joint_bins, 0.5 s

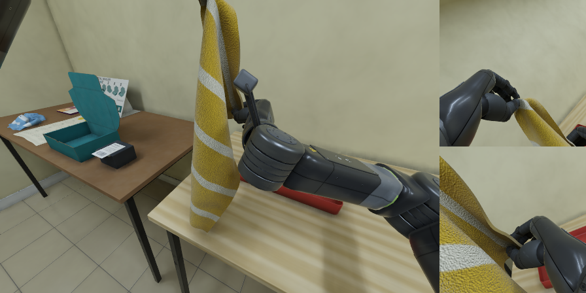R joints 99 29 -67 120 11 -98 140, 588 -66 344, 83 49 -26, 55 -80 26, 0, tips 18 46 121, 23 58 126, 4 55 124, -13 51 122, -28 53 109. L joints 121 24 -50 67 109 -54 -10, 554 7 566, 33 -71 -62, -27 56 -78, 0, tips 19 -47 121, 22 -60 126, 4 -53 124, -13 -51 122, -27 -53 110. Torso joints 177. Base. Head -3 20. Camera 177 -4 483, 86 -5 -50, -5 -100 1

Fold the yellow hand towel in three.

149 154 131 133 161 153 78 0 129 129 128 128 128 128 128 128 128 128 127 128 128 127 128 143 153 101 163 93 141 190 0 128 128 128 128 128 128 128 128 128 128 129 128 128 128 128 128 128 128 128 128 128
